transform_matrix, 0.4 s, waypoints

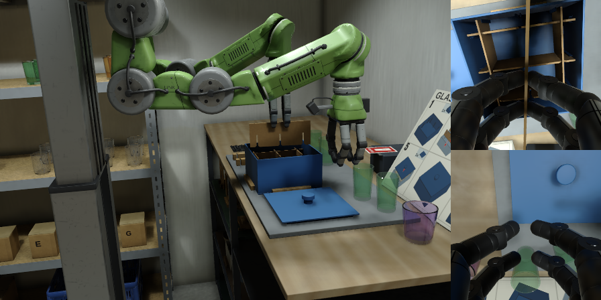R 524 -262 153, 0 0 -100, -3 100 0, 10, tips 18 -13 146, 18 13 146, -18 13 146, -18 -14 147. L 441 8 189, 0 0 -100, 16 99 0, 0, tips 18 7 146, 18 -7 146, -18 -7 146, -18 7 146. Base. Camera 134 -1187 452, 12 96 -26, 99 -14 -5
right matrix: -1.000 -0.028 0.003 0.524 -0.028 1.000 -0.002 -0.262 -0.003 -0.002 -1.000 0.153; gripper: 0.010; thumb: 0.018 -0.013 0.146; index: 0.018 0.013 0.146; middle: -0.018 0.013 0.146; ring: -0.018 -0.014 0.147
left matrix: -0.987 0.163 0.004 0.441 0.163 0.987 -0.003 0.008 -0.005 -0.002 -1.000 0.189; gripper: 0.000; thumb: 0.018 0.007 0.146; index: 0.018 -0.007 0.146; middle: -0.018 -0.007 0.146; ring: -0.018 0.007 0.146
base: 0.000 0.000 0.000

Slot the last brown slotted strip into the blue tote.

right matrix: -1.000 -0.028 0.003 0.524 -0.028 1.000 -0.003 -0.262 -0.003 -0.003 -1.000 0.153; index: 0.018 0.012 0.146
left matrix: -1.000 -0.002 -0.003 0.444 -0.002 1.000 0.000 0.006 0.003 0.000 -1.000 0.138; thumb: 0.018 -0.008 0.138; index: 0.018 0.014 0.134; middle: -0.018 0.014 0.135; ring: -0.018 -0.013 0.136
